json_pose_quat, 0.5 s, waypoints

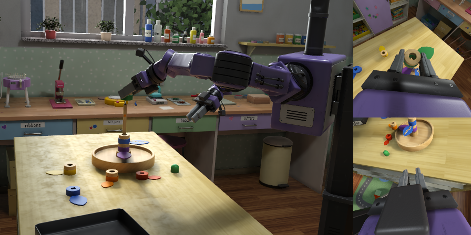R 489 10 141, 29 76 -57, 93 -36 0, 20. L 592 330 270, 82 -1 -57, -1 -100 0, 40. Camera -253 1569 543, 45 -86 -23, -88 -47 6
{"right": {"position": [0.489, 0.010, 0.141], "rotation": [0.261, -0.730, -0.504, -0.380], "gripper": 0.020}, "left": {"position": [0.592, 0.330, 0.270], "rotation": [0.003, 0.887, -0.006, 0.462], "gripper": 0.040}}

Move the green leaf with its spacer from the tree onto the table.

{"right": {"position": [0.489, 0.011, 0.141], "rotation": [0.260, -0.730, -0.504, -0.380]}, "left": {"position": [0.476, 0.468, 0.173], "rotation": [0.003, 0.887, -0.006, 0.461], "gripper": 0.036}}
